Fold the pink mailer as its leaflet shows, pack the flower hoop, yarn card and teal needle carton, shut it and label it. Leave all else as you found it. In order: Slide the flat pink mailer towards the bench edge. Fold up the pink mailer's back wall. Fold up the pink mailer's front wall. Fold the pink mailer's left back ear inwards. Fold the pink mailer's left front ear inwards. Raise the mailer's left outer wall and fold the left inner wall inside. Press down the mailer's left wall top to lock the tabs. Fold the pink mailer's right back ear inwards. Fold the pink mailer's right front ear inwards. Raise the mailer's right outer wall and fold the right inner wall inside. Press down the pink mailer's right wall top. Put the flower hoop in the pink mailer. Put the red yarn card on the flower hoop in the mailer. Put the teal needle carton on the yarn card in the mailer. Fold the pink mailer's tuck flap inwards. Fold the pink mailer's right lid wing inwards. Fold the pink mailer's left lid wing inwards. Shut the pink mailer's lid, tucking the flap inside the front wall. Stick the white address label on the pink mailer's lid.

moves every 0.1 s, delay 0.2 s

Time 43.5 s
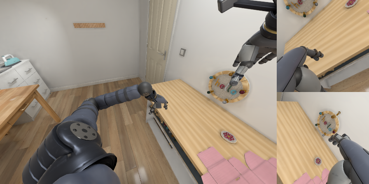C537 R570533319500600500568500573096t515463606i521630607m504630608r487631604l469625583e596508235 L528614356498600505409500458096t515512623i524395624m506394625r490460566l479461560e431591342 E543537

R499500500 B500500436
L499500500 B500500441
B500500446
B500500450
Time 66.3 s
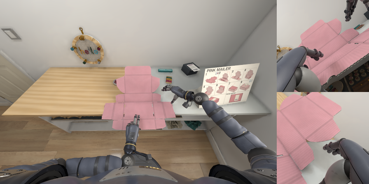C550 R551639358471591530441458569096t515487623i521606624m504606625r487608621l472605602e614604257 L493657312509571570492571430096t515512623i524394624m506394625r490460566l479461560e407626251 E500550

R499500485510493488500 L500499500
R500501485510493488500
R499501485510493487500
R498500486509492488500
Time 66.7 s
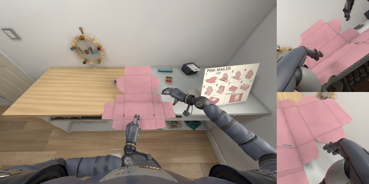C550 R552639353483589541428460557096t515487623i521606624m504606625r487608621l472605602e617601252 L493656312508571570492571430096t515512623i524394624m506394625r490460566l479461560e407626251 E500550

R496501487507491489500
R492502490502490491500
R487502494494488494500
R483502497489487496500
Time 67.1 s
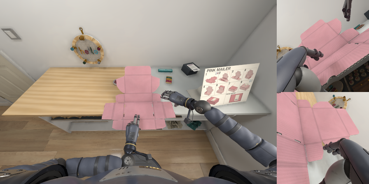C550 R550639348492587548415468543096t515487623i521606624m504606625r487608621l472605602e620598251 L493656312508571570492571430096t515512623i524394624m506394625r490460566l479461560e407626251 E500550

R482502497488486496500
R481502496488486496500
R481502496488487496500
R481502496489487496500
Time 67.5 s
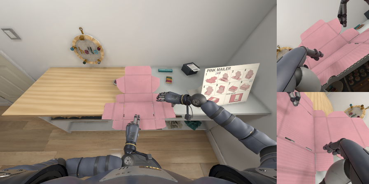C550 R542641345489595531406480528096t515487623i521606624m504606625r487608621l472605602e617598262 L493656312508571570492571430096t515512623i524394624m506394625r490460566l479461560e407626251 E500550

R481503497489486496500
R474505498489487496500
R461509500490489494500
R452512501492490493500
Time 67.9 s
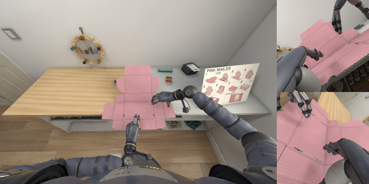C550 R532643343491599512401490511096t515487623i521606624m504606625r487608621l472605602e608600275 L493656312508571570492571430096t515512623i524394624m506394625r490460566l479461560e407626251 E500550

R451514502493491493500
R463516501495494495500
R481518500498497498500
R494518500
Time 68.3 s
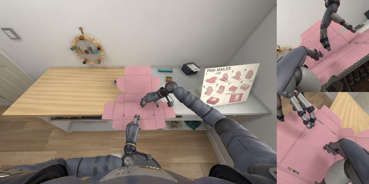C550 R513650343501600500400501498096t515487623i521606624m504606625r487608621l472605602e592604289 L493656312508571570492571430096t515512623i524394624m506394625r490460566l479461560e408626251 E500550

R499514500500500500500
R500511500
R500514499
R501515499m499501501
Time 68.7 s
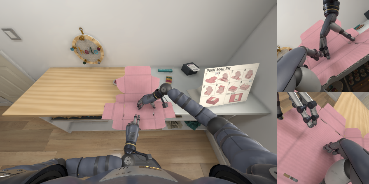C550 R511654344499600501400499497096t515487623i521606624m505606624r487608621l472605602e588606290 L493656312508571570492571430096t515512623i524394624m506394625r490460566l479461560e407627252 E500550

Rm499502501
R501514499m499503501
R501514499m499503502
Rt501501500m498504502
hold
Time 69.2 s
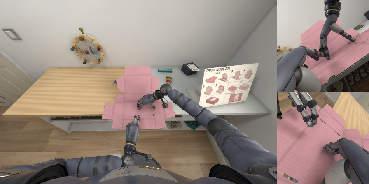C550 R511654344497600501400497497096t515486622i521606624m505605624r487608621l472605602e588607289 L493656312508571570492571430096t515512623i524394624m506394625r490460566l479461560e407627252 E500550

Rm498505502
Rt501502501 L499501503
Rm497505502 L499501504
Rm497506502 L499501503
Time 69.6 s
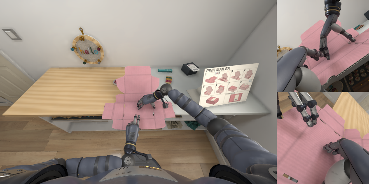C550 R511654344497600502400497497096t515486622i521606624m505605625r487608621l472605602e588607289 L493656312508571570492571430096t515512623i524394624m506394625r490460566l479461560e407627252 E500550

hold
Rm497507501
L499500504500500500500
Rm497508500 L499496511501500500500
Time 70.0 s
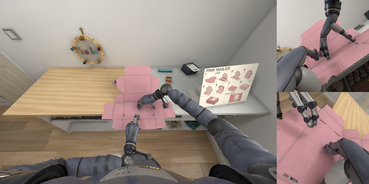C550 R511654344496600502400496497096t515487623i521606624m505605626r487608621l472605602e588607289 L493656313508571570492571430096t515512623i524394624m506394625r490460566l479461560e407627252 E500550

L499490518
L499484513501500500500
Rm496508500 L499480506e497498506
Rm497508499 L499477504e498498506
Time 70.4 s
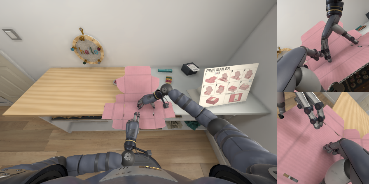C550 R511654344497600502400497497096t515488623i521606624m504606626r487608621l472605602e589607289 L492651317508569571492572431096t515516622i524394624m506394625r490460566l479461560e406626254 E500550

L499476505499500500500t500496502e498498504
Rm498508499 L499476508498500500500t500494502e499498506
L500476512498500500500t500492503e501498509
L500478516497500500500t500492503e502498511
